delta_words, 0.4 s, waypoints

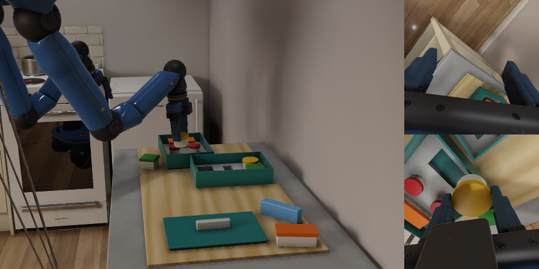R -78 492 1666, 6 100 8, -32 9 -94, 55. L -409 439 1947, 23 93 28, 70 -36 61, 94. Base. Camera 627, 0 28 96, 100 1 0

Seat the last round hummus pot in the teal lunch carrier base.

R right 88 down 13 near 87 tipnear 2 cw 15 tipleft 2 close 10 L right 0 B500500500
